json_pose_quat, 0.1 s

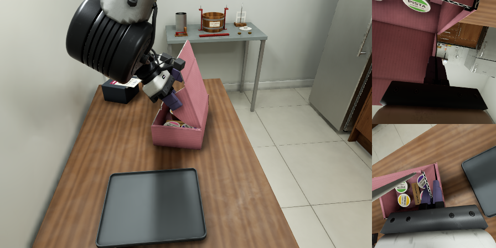R -77 -72 1010, 61 -10 -79, -18 -98 -1, 2. L -72 134 1006, 91 -10 -41, 10 99 -1, 2. Base. Camera -16 -728 1401, -4 82 -58, 100 4 -1
{"right": {"position": [-0.077, -0.072, 1.010], "rotation": [0.022, 0.942, -0.086, 0.324], "gripper": 0.002}, "left": {"position": [-0.072, 0.134, 1.006], "rotation": [0.544, 0.040, 0.838, -0.033], "gripper": 0.002}, "base": [0.000, 0.000, 0.000]}

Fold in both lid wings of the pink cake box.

{"right": {"position": [-0.092, -0.069, 0.994], "rotation": [0.029, 0.907, -0.087, 0.410], "gripper": 0.000}, "left": {"position": [-0.085, 0.136, 0.985], "rotation": [0.619, 0.032, 0.784, -0.039], "gripper": 0.000}}
